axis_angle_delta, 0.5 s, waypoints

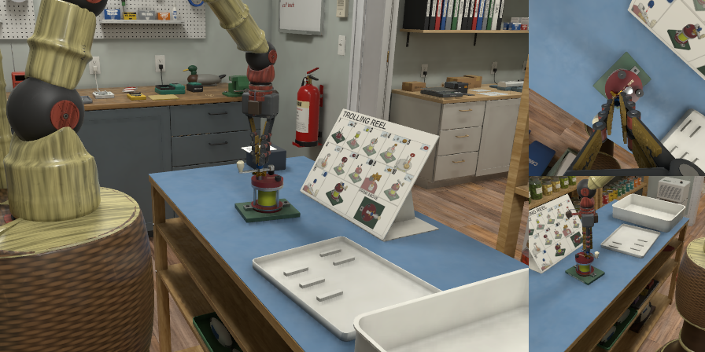R 614 192 170, 0 0 -100, 54 -84 0, 11. Camera -143 -969 553, 53 79 -30, 84 -55 2

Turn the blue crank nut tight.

position: 0.0 0.0 -0.4; rotation: -0.04 0.04 -1.00 2.0; gripper: 2.4
